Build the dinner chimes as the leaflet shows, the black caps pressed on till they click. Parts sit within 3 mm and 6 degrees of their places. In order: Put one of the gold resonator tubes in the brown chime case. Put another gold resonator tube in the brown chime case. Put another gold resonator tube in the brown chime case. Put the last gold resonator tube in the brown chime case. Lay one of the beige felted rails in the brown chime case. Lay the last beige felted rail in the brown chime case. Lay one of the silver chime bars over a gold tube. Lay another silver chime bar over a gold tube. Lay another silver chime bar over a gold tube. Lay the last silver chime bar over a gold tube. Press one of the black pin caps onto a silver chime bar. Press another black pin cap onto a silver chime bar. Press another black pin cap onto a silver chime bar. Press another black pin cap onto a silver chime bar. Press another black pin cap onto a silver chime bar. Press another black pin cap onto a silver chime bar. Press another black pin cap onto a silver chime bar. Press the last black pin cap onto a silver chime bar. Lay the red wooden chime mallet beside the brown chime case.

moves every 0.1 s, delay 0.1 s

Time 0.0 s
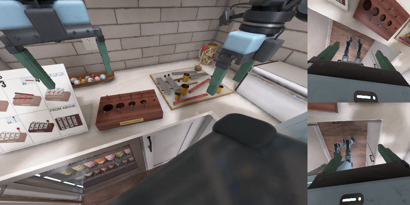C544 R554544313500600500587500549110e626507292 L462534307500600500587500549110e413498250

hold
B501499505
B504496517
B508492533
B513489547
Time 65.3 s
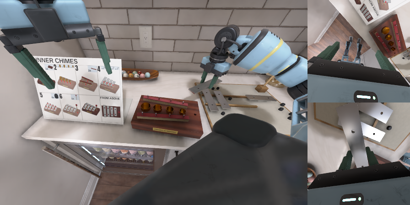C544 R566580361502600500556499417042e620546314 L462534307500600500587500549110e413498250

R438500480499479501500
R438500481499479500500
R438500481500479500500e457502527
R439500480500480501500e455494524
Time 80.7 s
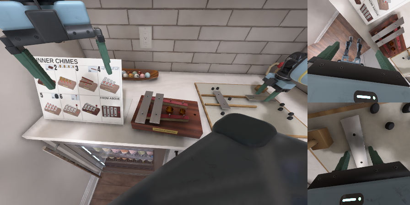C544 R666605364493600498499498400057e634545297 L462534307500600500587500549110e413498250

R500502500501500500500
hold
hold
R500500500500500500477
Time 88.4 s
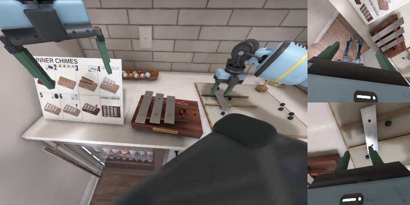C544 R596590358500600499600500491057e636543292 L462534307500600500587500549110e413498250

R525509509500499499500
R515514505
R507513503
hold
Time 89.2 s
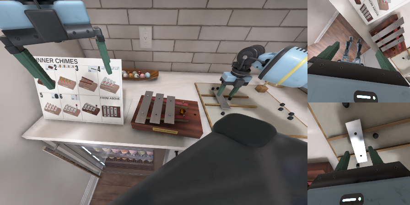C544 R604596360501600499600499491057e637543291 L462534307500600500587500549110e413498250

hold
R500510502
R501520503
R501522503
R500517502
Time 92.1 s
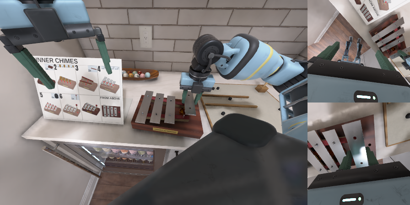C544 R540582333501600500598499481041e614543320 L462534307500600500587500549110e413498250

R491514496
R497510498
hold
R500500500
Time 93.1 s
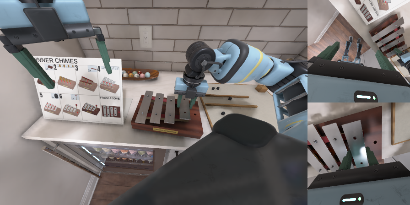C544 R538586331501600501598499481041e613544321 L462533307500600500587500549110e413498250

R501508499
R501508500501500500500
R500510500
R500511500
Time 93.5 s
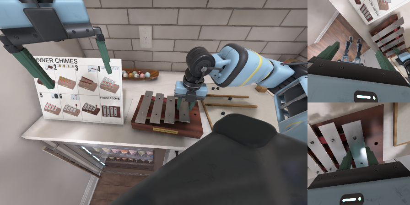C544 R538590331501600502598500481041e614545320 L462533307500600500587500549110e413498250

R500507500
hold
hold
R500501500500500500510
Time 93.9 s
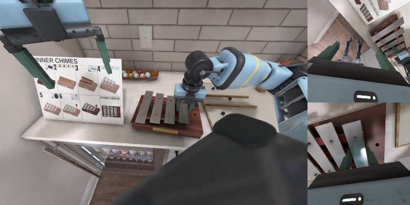C544 R538592331500600502598500481041e614546320 L462533307500600500587500549110e413498250

R500501500500500500509
hold
hold
R501492500
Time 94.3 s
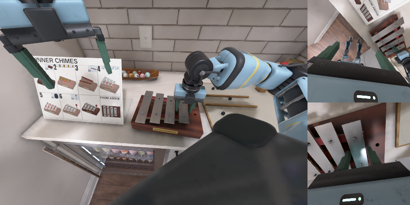C544 R538592331500600502598500481050e614546320 L462533307500600500587500549110e413498250

R502479500
R515474500500501500480
R536478500500502500500
R554488499500504500500
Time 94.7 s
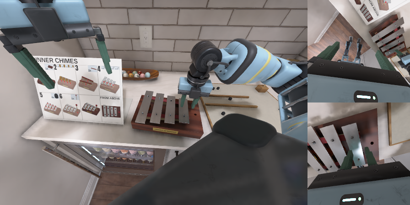C544 R546583331500600502598500480030e620543314 L462534307500600500587500549110e413498250

R562498499500506500500
R564504499499507500500
R563505499499507500500
R563505500500508499500e528500441
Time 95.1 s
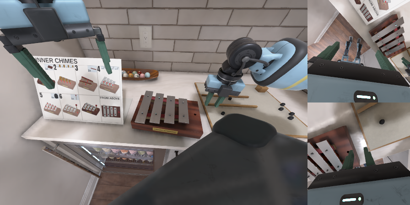C544 R574583330500600501595501470030e638542288 L462533307500600500587500549110e413498250

R563505500500508499500e520503446
R564505500500508500500
R564505500500508500500
R564505500500507499500e506500460
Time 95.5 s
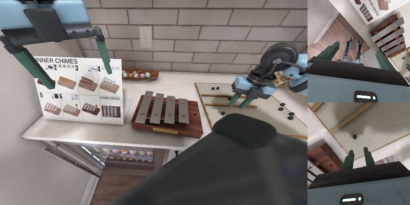C544 R602585329500600501591501459030e644542265 L462534307500600500587500549110e413498250

R563505500500507499500e503502468
R564505500500508500500e501501475
R564504500500508500500e500499481
R564504500500508499500e500500487
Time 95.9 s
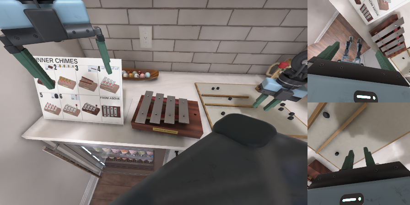C544 R631587328500600501586501449030e645542253 L462533307500600500587500549110e413498250

R564505501500508499500e500500494
R564505501500508500500e500500499
R564505501500508499500e500500505
R558505501500507499500e500499510
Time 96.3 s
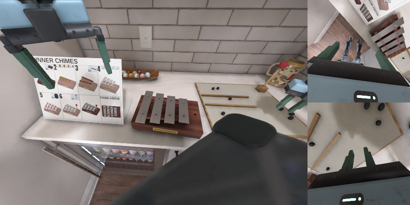C544 R660590327500600500579500438030e645543252 L462534307500600500587500549110e413498250

R548505501500505499500e500499512
R534507502500503499500e500501511
R520513502
R509513503
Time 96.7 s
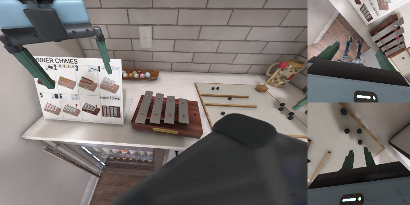C544 R676594327500600500575500434030e645544256 L462534307500600500587500549110e413498250

R503506502
hold
hold
hold
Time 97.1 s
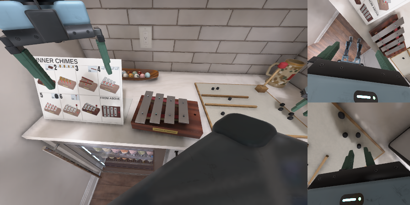C544 R677595327500600500576500435030e645544257 L462534307500600500587500549110e413498250

hold
R500509500
R500518499
R500520499
R500517500
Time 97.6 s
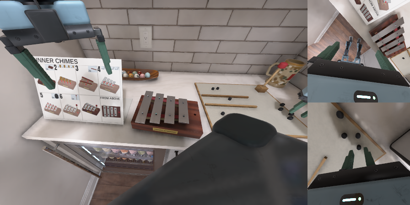C544 R677600327501600500576499435030e645545256 L462534307500600500587500549110e413498250

R500515500
R500512500e500506501
R500507500e500505501
Re500502500
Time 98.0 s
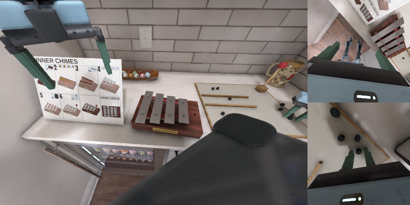C544 R677606327501600500576499435030e645547256 L462534307500600500587500549110e413498250

hold
hold
R500500500499500500478
hold
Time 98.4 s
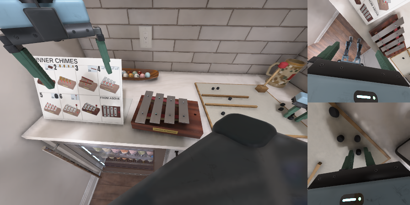C544 R677606327501600500576499435030e645546257 L462534307500600500587500549110e413498250

R500500500500500500500
R500500500
R500498500
R500486500
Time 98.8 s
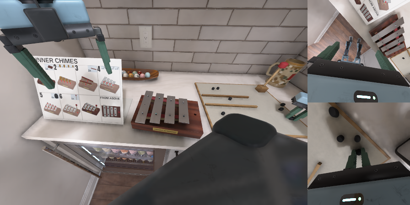C544 R677606327501600499576499435015e645546257 L462534307500600500587500549110e413498250

R497473500
R485464501e500492496
R470462503e500493495
R454475506500499500500e500495495
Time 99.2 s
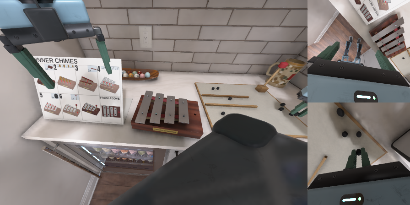C544 R672593327501600500575499434015e645543255 L462533307500600500587500549110e413498250

R442490508500497500500e500498497
R438496508499497501500e500500502
R437496508499497501500e500501508
R436497508500497501500e500501512
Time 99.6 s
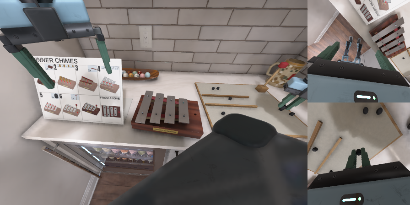C544 R647588331501600499578499437015e645542255 L462533307500600500587500549110e413498250

R436497508500497501500e499501518
R436497508500497501500e498501524
R436497508500497501500e496501530
R436496509500497501500e494501536
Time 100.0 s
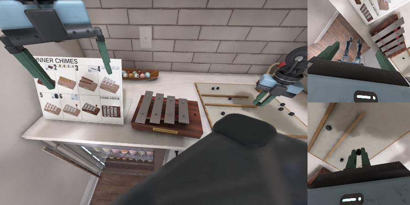C544 R619587335501600500581499441015e644543265 L462534307500600500587500549110e413498250

R437497508
R437496508500497501500
R438497508
R438496508500497500500
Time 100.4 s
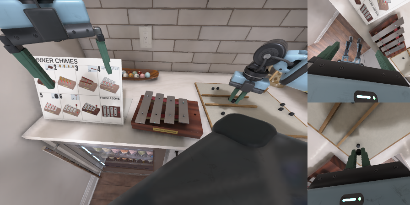C544 R591585340501600500583499444015e639542285 L462534307500600500587500549110e413498250

R438497508500497500500
R437496508500497501500
R438496509500497501500
R438496509500497500500
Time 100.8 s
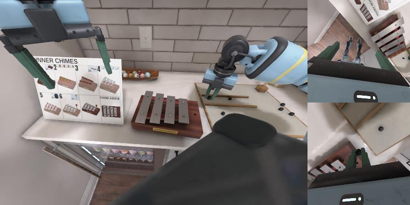C544 R563583344501600500585499448015e626544308 L462534307500600500587500549110e413498250

R438497508500497500500e454498544
R438496508500497500500
R438495509501497501500
R437497508501497501500
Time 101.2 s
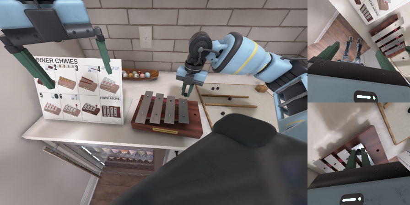C544 R536582349501600500587499451015e604543327 L462534307500600500587500549110e413498250

R438496508500497501500
R441496508500497500500
R446497508501498500500
R457500506501499501500
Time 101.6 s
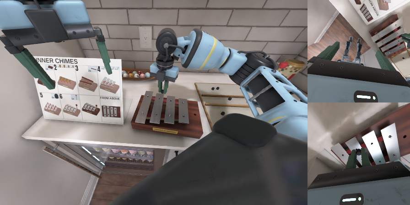C544 R509580352501600500589499455015e579543336 L462534307500600500587500549110e413498250

R470503504
R483509503
R492513502
R497510501
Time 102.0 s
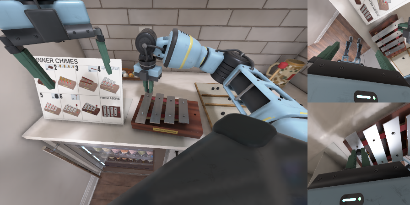C544 R497583354501600500590500456015e570544338 L462534307500600500587500549110e413498250

hold
R500500500500499500500
hold
hold
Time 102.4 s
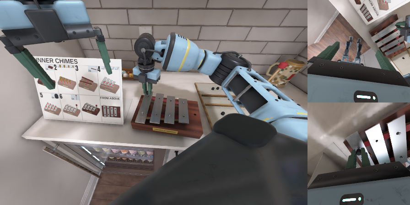C544 R496585354500600501590500457015e570545338 L462534307500600500587500549110e413498250

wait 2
R500503500
R500507500499500499500
R501508501e500499500
R500506501500500500500
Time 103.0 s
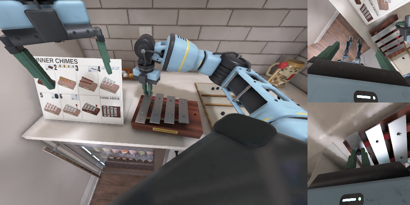C544 R497587354501600499590499457015e570545338 L462534307500600500587500549110e413498250

R500506500
R500508499
R500508500
R500507500
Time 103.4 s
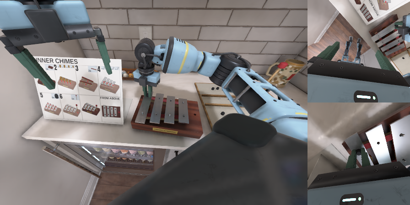C544 R497589355501600500590499457015e570546338 L462534307500600500587500549110e413498250

R500508500
R500506500
R500502500
R500497500
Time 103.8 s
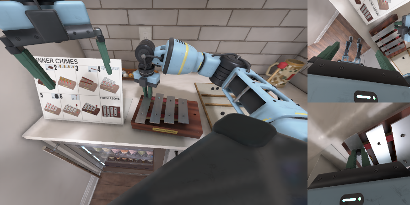C544 R497590355501600500590499457015e571546338 L462534307500600500587500549110e413498250

hold
R500496500
hold
hold
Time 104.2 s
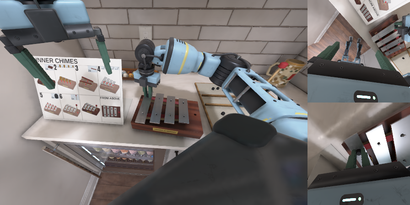C544 R497590354501600500590499457015e571546337 L462534307500600500587500549110e413498250

hold
R500498500
R500499500500500500510
R500500500500500500509
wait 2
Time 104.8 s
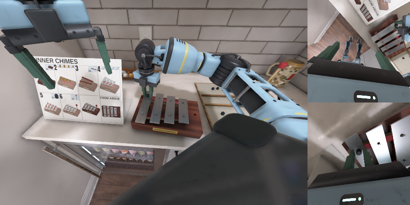C544 R497589355501600500590499457024e571546338 L462534307500600500587500549110e413498250

R500499500
R502487500
R507476499500500500506
R525477497500501500500
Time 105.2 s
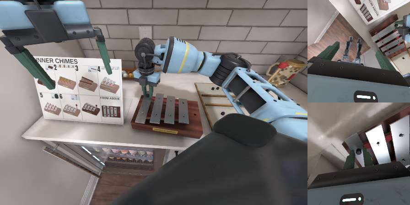C544 R497585355501600500590499457024e571543337 L462534307500600500587500549110e413498250

R545484495500502500500
R558494495500503500500
R561501495500505500500
R562505494499505499500
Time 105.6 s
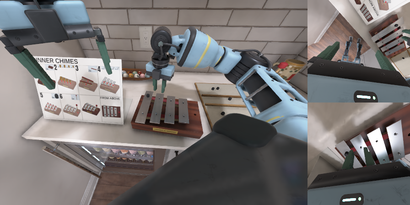C544 R517580352501600500588500453030e593543332 L462534307500600500587500549110e413498250

R562505493499505499500
R562505494500506500500
R562504494500506500500
R562504494499505500500
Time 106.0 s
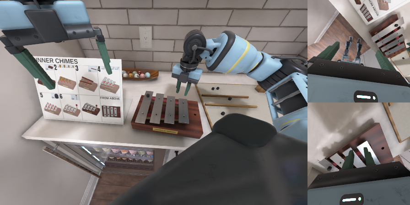C544 R545582349501600500584500446030e617544317 L462534307500600500587500549110e413498250

R561504494499505500500
R561504494500505499500
R561504494500505499500
R562504495500506500500e529500453
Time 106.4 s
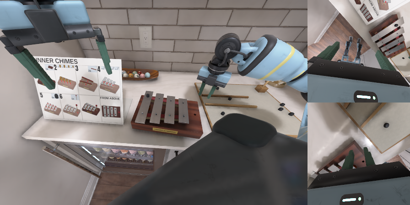C544 R573584346501600500580499439030e634543296 L462534307500600500587500549110e413498250

R562505495500506500500
R561505495500505500500
R561504495500505499500
R562504495500506499500
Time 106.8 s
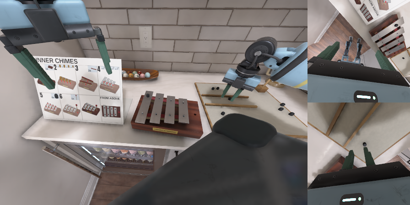C544 R600586343500600500574500433030e642542277 L462534307500600500587500549110e413498250

R562504494500506500500e508502467
R561504494500505500500
R561504495500505500500
R562504495500505499500
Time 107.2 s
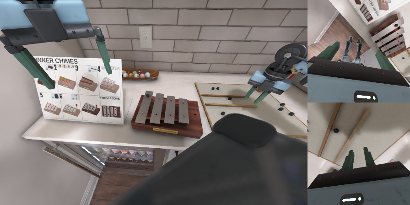C544 R628587339500600499568500427030e645542264 L462534307500600500587500549110e413498250

R562504495500505499500e501501487
R562504495501506500500e501503493
R562504495501506500500e500501497
R561505496500505499500e500499506
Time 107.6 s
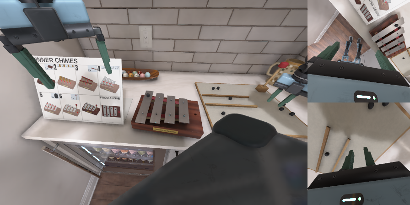C544 R655589336499600500562500421030e645542260 L462533307500600500587500549110e413498250

R559505496500505499500e499500511
R550503497500504499500e498499512
R538505497500503499500
R524509500
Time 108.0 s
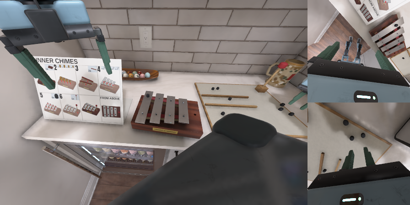C544 R679591333499600499556500417030e644542265 L462534307500600500587500549110e413498250

R513514501
R505510501
hold
hold
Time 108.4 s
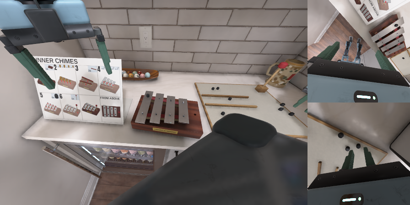C544 R684595333500600500556500417030e644543267 L462534307500600500587500549110e413498250

hold
hold
R499509501
R499518501500500499500
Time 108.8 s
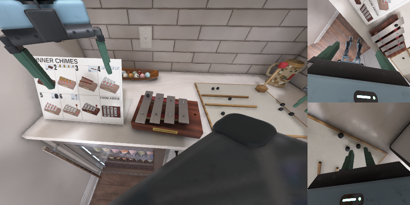C544 R684597333500600500556500417030e644543267 L462534307500600500587500549110e413498250

R499519500
R499516500
R499514500
R500513500e500508500
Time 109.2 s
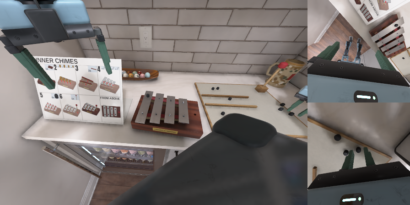C544 R684604333501600500556499417030e644545267 L462534307500600500587500549110e413498250

R500508500e500506500
hold
hold
hold
R500500500500500500478
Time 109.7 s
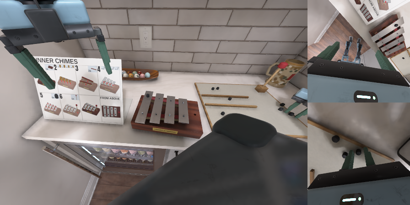C544 R684607333501600500556499417030e644546267 L462534307500600500587500549110e413498250

hold
hold
hold
hold
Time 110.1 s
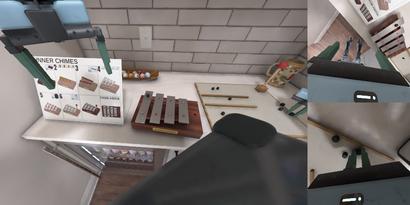C544 R684607333501600500556499417015e644546267 L462534307500600500587500549110e413498250

hold
R500493500
R500480500
R497466498
R492454494
